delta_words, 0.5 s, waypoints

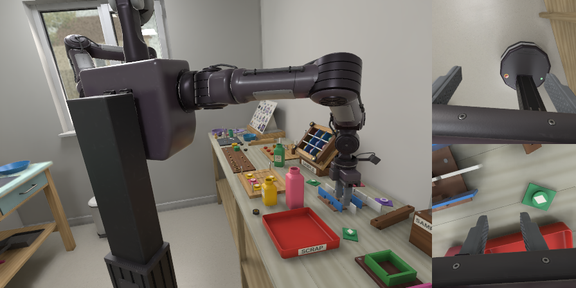R 403 452 673, 0 100 0, -6 0 -100, 42. L -317 146 1151, 0 100 0, 92 0 -38, 110. Base. Camera 552, -3 30 95, 99 10 0

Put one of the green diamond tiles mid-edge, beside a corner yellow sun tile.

R left 4 down 25 near 65 cw 8 L right 0 tipaway 0 B500500500
